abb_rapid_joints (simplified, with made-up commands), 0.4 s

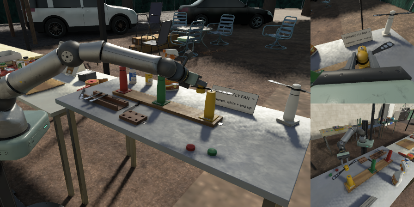R joints 3 55 -1 49 64 39 102, 892 75 216, 72 52 -46, 59 -81 0, 35. Torso joints 501. Base. Camera 684 -920 566, 1 91 -41, 100 -1 0
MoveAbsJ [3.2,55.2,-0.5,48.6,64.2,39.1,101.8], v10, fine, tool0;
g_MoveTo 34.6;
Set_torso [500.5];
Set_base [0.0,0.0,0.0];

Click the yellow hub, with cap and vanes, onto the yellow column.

MoveAbsJ [-5.7,64.0,-11.5,30.8,57.9,30.6,126.4], v200, fine, tool0;
g_MoveTo 27.0;
Set_base [-0.1,0.1,0.0];
